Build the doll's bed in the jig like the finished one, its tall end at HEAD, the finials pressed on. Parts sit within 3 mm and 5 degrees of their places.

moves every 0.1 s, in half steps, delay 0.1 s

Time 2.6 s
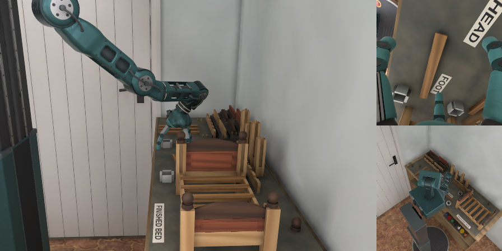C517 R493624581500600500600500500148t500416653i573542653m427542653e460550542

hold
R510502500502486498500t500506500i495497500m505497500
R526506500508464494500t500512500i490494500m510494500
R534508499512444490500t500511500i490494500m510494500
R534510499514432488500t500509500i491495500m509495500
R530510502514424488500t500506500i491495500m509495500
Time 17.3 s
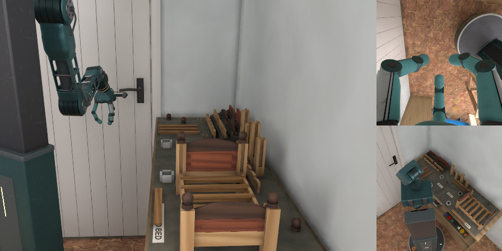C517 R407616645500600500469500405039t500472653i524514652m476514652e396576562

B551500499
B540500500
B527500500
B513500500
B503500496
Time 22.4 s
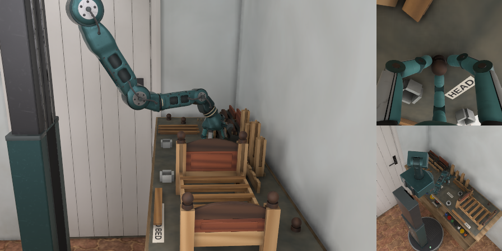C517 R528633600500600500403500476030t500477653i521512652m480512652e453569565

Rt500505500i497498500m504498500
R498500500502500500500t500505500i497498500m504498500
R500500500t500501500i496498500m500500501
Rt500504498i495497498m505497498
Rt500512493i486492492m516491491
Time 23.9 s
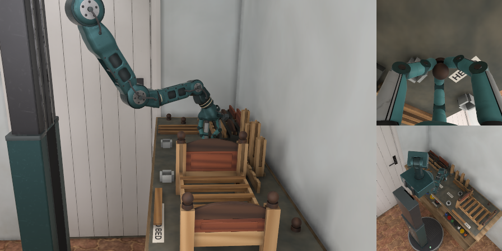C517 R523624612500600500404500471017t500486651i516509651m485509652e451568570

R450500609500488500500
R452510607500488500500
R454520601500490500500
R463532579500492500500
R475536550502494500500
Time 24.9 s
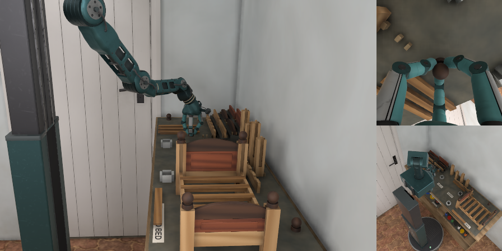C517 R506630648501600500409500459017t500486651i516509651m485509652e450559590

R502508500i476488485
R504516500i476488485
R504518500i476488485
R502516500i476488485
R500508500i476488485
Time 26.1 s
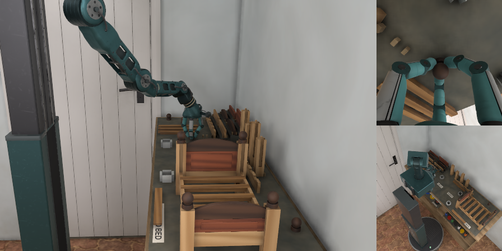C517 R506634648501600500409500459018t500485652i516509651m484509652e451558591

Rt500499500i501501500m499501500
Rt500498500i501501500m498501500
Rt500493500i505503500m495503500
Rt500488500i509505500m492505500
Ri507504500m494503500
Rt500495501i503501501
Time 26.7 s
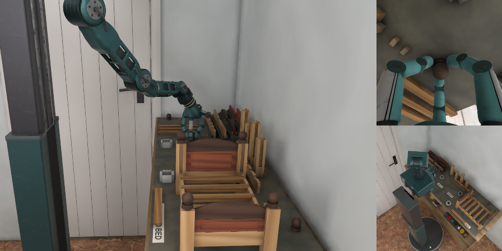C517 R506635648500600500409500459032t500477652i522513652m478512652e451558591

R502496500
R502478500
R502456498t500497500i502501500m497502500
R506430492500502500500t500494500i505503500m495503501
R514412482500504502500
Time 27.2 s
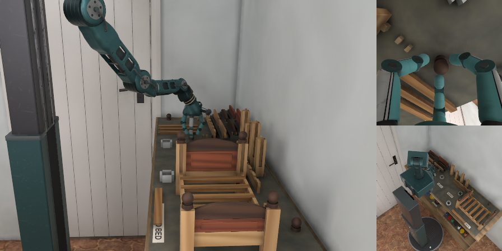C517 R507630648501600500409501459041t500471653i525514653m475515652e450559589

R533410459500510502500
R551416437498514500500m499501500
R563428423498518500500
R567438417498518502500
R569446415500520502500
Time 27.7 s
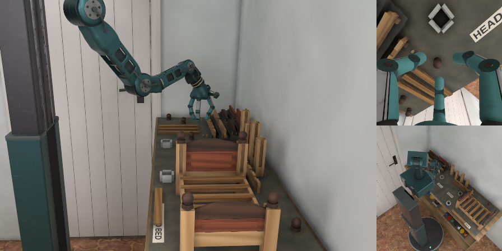C517 R515609638501600500406501467052t500466653i530517653m470517653e454561584

R571452413500520500500
R573456413498520500500
R575460411498520500500
R575464409500522500500
R575468407500522500500
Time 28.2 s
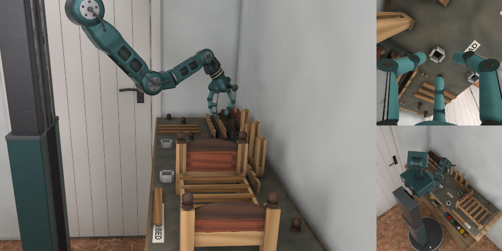C517 R534595614500600500401500485052t500466653i530517653m470517653e466557576

R575470407498522500500
R575474407498522498500
R575480409500522498500
R573486411500520500500
R563492423500516500500
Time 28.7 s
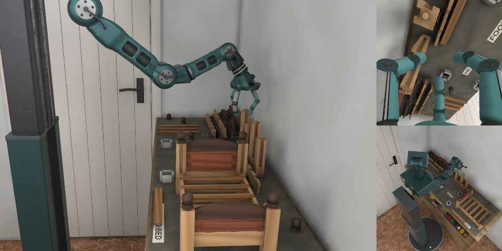C517 R557587586500600500400500508052t500466653i530517653m470517653e479548567

R549496441498514498500
R525498468498508498500
hold
hold
hold
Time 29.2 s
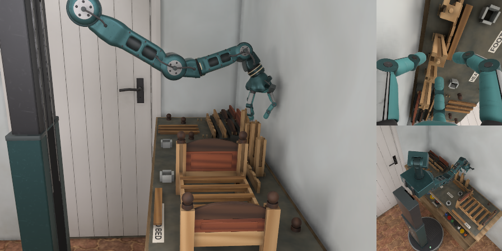C517 R567586573499600500402499518052t500466653i530517653m470517653e487540562

R500526502
R502552500
R500572500
R500578500t500503500i497498500m503498500
R498574502502502500500t500506500i495497500m505497500
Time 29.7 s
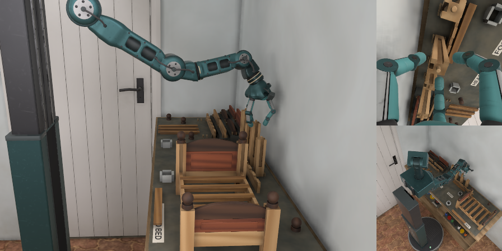C517 R567595573499600499402500518052t500466653i530517653m470517653e486541562

R498558502
R500542500500500498500t500506500i495497500m505497500
R500530498t500506500i495497500m505497500
R500516500t500506500i495497500m505497500
Rt500500499i499500500m502499500
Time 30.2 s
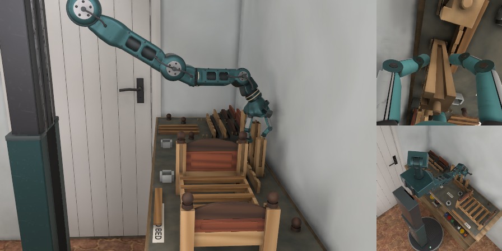C517 R567610573500600500402500519037t500474653i524514653m477513653e486540562

Rt500503498i495497497m505497497
Rt500507497i490495495m510495495
Rt500510496i487493494m512493494
Rt500509497i488493495
hold
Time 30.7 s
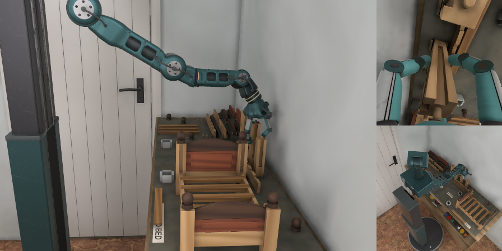C517 R567611573500600500402500519033t500476652i523513652m478512652e487540562

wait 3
R500498498
hold
hold
R500498500
hold
R500494500
R500478500
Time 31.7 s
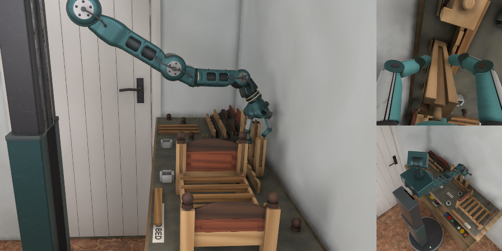C517 R567610573500600500402500519033t500476652i523513652m478512652e487540562

R498460500
R498446500
R494440502
R476450512m512495495
R452470527m512495495
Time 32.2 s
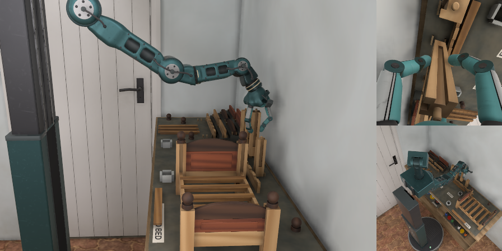C517 R566598573500600500402500519033t500476652i523513652m478512652e485543562

R427486541m512495495
R411494549m512495495
R399498556i487494495m512495495
R395500556i487494495m512495495
R395500556i487494495m512495495
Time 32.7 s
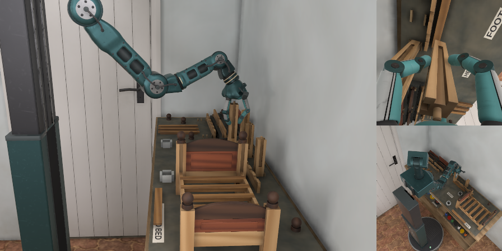C517 R544595586501600500402501518033t500476652i523513652m478512652e470558566

R395500558i487494495m512495495
R395500558t500507497i487494495m512495495
R395500558i487494495m512495495
R395500558i487494495m512495495
R395500560i487494495m512495495
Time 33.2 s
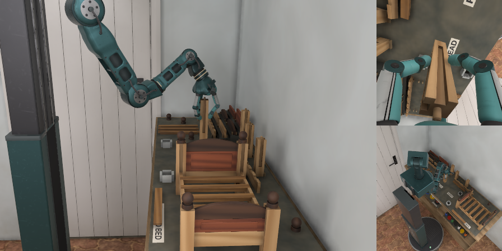C517 R515595601501600500402501519033t500476652i523513652m478512652e452568570

R395502560i487494495m512495495
R395504558i487494495m512495495
R397508556i487494495m512495495
R403514554i487494495m512496495
R423520541i487494495m512496495
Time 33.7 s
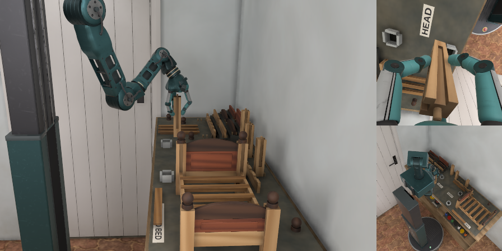C517 R489596615501600500402501519033t500476652i522513652m478512652e437572573

R448524529i487494495m512496495
R474516514i487494495m512496495
Ri487494495m512496495
Ri487494495m512496496
Ri487494495m512496496
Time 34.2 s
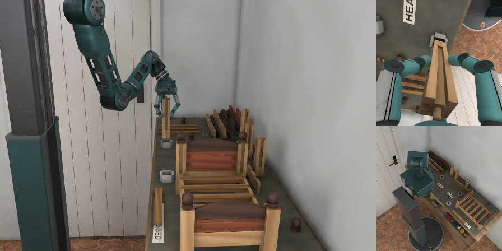C517 R477600622500600500402500519033t500476652i522513652m478512652e432573574

R500500500i487494495m512496496
R502510500500494500500i487494495m513496495
R502520498500490500500i487494495m513496495
R502520496i487494495m513496495
R502518498500498500500i487494495m513496495
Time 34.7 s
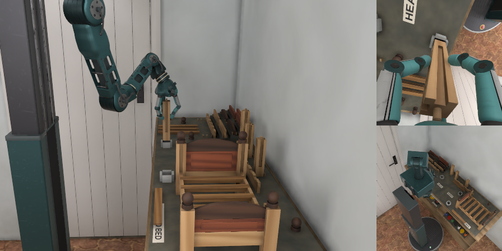C517 R477603622500600500401500514033t500476652i522513652m478512652e431574572

R500520500i487494495m513496495
R500524500i487494495m513496495
R500526500i487494495m513496495
R500524500i487494495m513496495
R500514498t500507498i487494495m513496495
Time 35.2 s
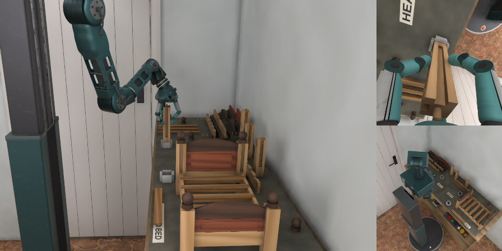C517 R477609622500600500401500514033t500476652i522513652m478512652e430575570

Ri487494495m513496495
R500500500i487494495m513496495
Ri487494495m513496495
Rt500505498i490496496m510497496
Rt500502499i497498499m503499499
Rt500499500i501500500m499500500
Rt500499500m499501500
Rt500498500i501501500m499501500
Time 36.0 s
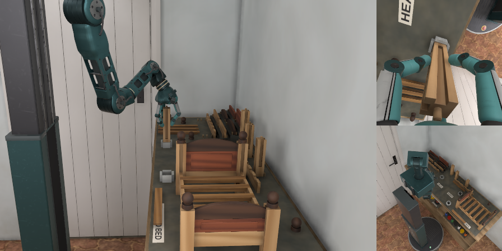C517 R477611622500600500401500514036t500475652i524514652m477513653e430575570

Rt500497500i502501500m498501500
Rt500494500i505503500m495503500
Rt500493500i506503500m494503500
Ri504502500
Rt500497500
R500496500
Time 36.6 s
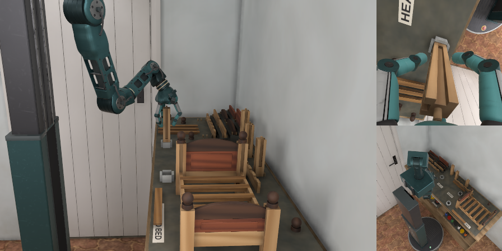C517 R477611622500600500401500514049t500468652i529517653m472516653e430575570

R500478500
R500454500
R500426500
R500408500
R500416502500500500500
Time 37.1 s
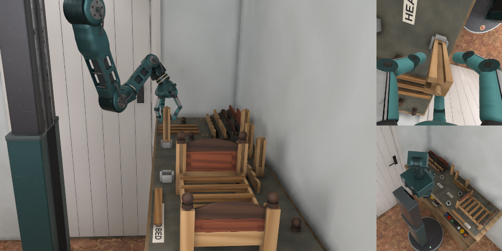C517 R477604621500600500401500514052t500466652i530517653m471517653e431574573

R504432506502500498500
R516440516508500496500
R532440527514504492500
R555434535516508490500
R575426539518510488500
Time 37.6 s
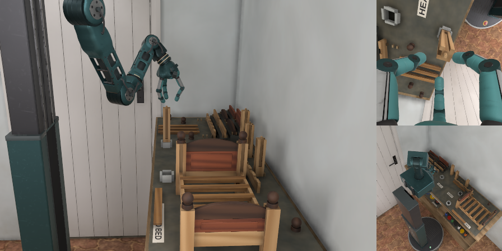C517 R481582625504600506401503515052t500466652i530517653m470517653e437569582

R589426535516512490500
R596430524512514490500
R602436514508516492500
R608440506506518492500
R610444496504518494500
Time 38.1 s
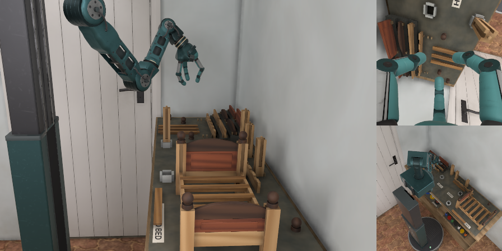C517 R505562633514598517404509528052t500466652i530517653m470517653e453556592

R612448486502518496500
R612452476502518498500
R611456466500518500500
R609462456498518500500
R605466446496518502500
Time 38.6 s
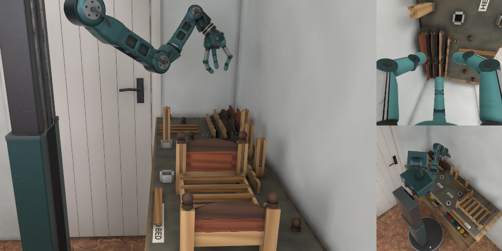C517 R536549629519597515411510544052t500466652i530517653m470517653e472538594

R599472434494520506500
R593478423494520510500
R577488415492518514500
R561496413490518516500
R537502419490516518500
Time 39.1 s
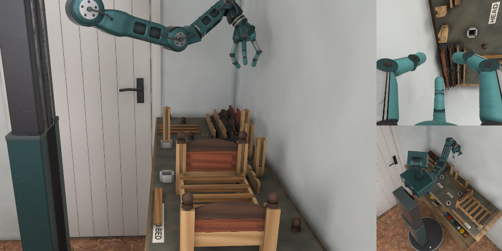C517 R562542610512599507419506558052t500466652i530517653m470517653e489515587

R517506432492512518500
R505506462494506512500
hold
hold
hold
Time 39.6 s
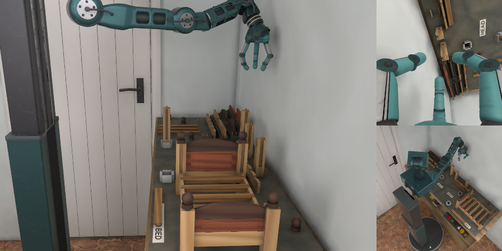C517 R567543595500600500424500565052t500466652i530517653m470517653e495501581

hold
hold
R500500498
hold
hold
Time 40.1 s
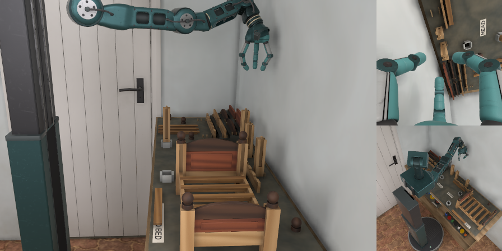C517 R567543596500600500424500565052t500466652i530517653m470517653e495501581

hold
R500504500
R500510500e500510500
R500520500e500522500
R500530500e500532500
R500540500e500542500
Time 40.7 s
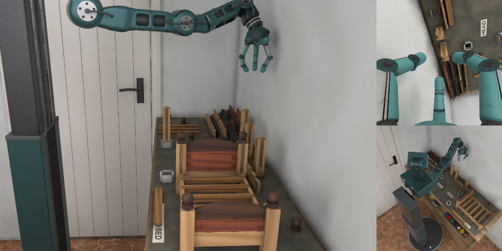C517 R567545596500600500424500565052t500466652i530517653m470517653e495504581

R500548500e500548500
R500558500e500554500
R500554500e500552500
R500548500e500548500
R500544500e500544500
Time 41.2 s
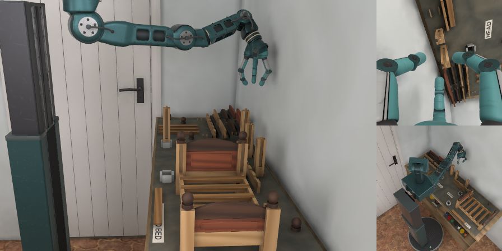C517 R567559596500600500424500565052t500466652i530517653m470517653e494517581

R500544500e500544500
R500546500e500546500
R500544500e500546500
R500544500e500546500
R500544500e500546500
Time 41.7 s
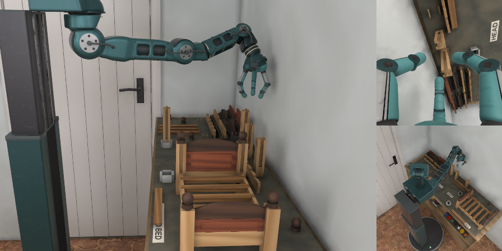C517 R567572596500600500424500565052t500466652i530517653m470517653e494530581

R498544498e502546500
R500540500e500542500
R500540500e500540500
R500540500e500540500
R500542500e500542500
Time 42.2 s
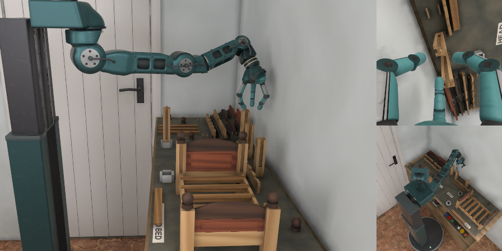C517 R567583596500600500424500565052t500466652i530517653m470517653e494541581

R500544500e500544500
R500538500e500540500
R500528500e500532500
R500516500
hold
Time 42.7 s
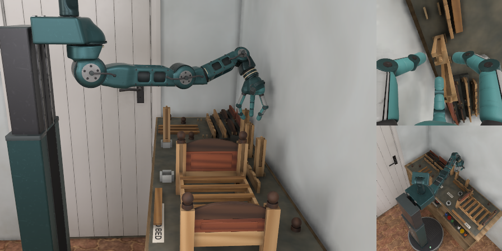C517 R567594596500600500424500565052t500466652i530517653m470517653e495552581

hold
hold
hold
R500506500
R500530500
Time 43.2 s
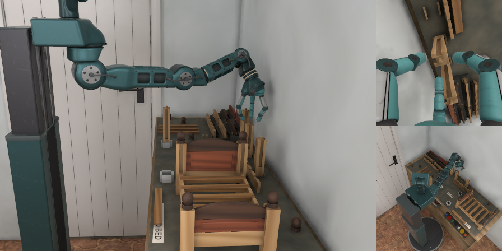C517 R567594596500600500424500565052t500466652i530517653m470517653e495553581

R500556500t500503500i497498500m503498500
R500568498t500505500i495497500m505497500
R500568500t500505500
R500554500t500505500i495497500m505497500
R500538500t500505500i495497500m505497500
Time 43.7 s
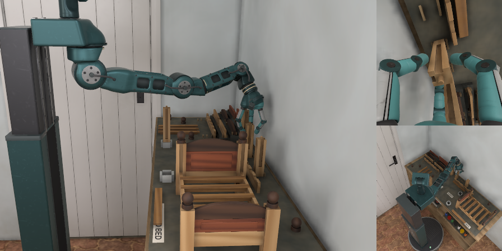C517 R567608595500600500424500565043t500470652i526515653m474515653e493561580

R500518500t500505500i495497500m505497500
Rt500499500i499500500m502499500
Rt500503499i496497498m505497498
Rt500507497i492495496m509495496
Rt500510497i489493495m511493495
hold
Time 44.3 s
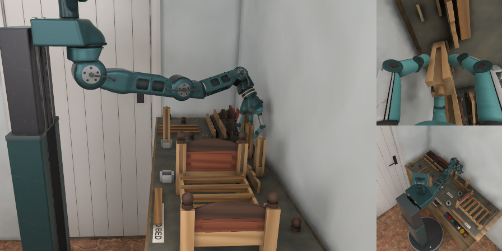C517 R566613596500600500424500565034t500474652i522513652m478512652e493563580

Rt500509497
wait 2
R500498500
R500490500e504486500
R500478500e504474500
R500466500e502464500
R500458498e502458500
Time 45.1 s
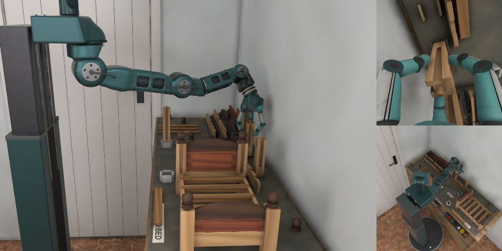C517 R567611596500600500424500565033t500474652i521512652m479512652e493560580

R500450498e502452500
R500444500e502448500
R500442500e502448500
R498450500e500452500
R498452500e500454500
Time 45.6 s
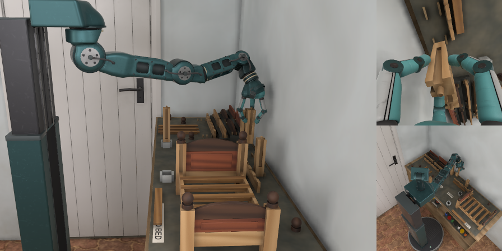C517 R567595595500600500424500565033t500474652i521512652m479512652e493547580

R498454500e500454500
R500456500e500454500
R500458500e500454500
R500454500i491493496m510493495e500452500
R500454500i491493496m510493495e500454500
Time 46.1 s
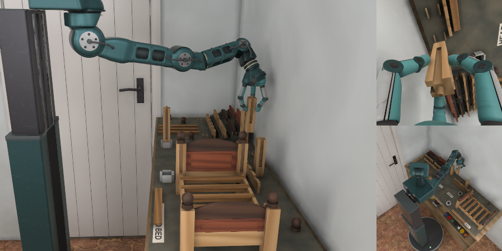C517 R567583595500600500424500565033t500474652i521512652m479512652e493535580

R500454500i491493496m510493495e500454500
R498454498i491493496m509493496e500454500
R498452498t500509496i491493496m509493496e500454500
R500456500i491493496m509493496e500454500
R500456500i491493496m509493495e500452500
